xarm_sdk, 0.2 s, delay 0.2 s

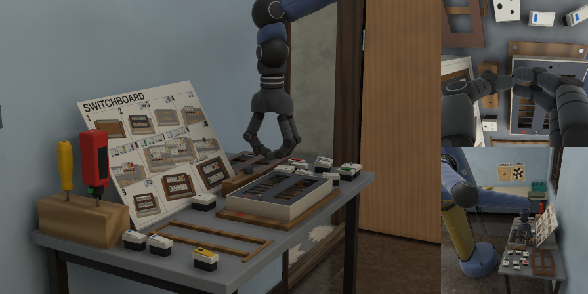R 713 -364 86, 0 1 -100, -100 9 0, 0, tips 0 -12 158, 15 8 160, -15 8 159. Camera 137 995 467, 46 -86 -23, -88 -47 -2
arm.set_servo_cartesian([712.7, -364.4, 85.6, -179.9, 0.4, -95.1])
arm.set_gripper_position(0)
arm.move_thumb(0.0, -12.5, 158.2)
arm.move_index(15.2, 8.2, 160.1)
arm.move_middle(-15.2, 7.5, 159.4)

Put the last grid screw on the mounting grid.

arm.set_servo_cartesian([649.0, -367.0, 80.2, -180.3, 0.2, -95.0])
arm.set_gripper_position(2)
arm.move_thumb(0.0, -11.3, 157.6)
arm.move_index(15.2, 6.6, 159.4)
arm.move_middle(-15.2, 8.2, 159.7)
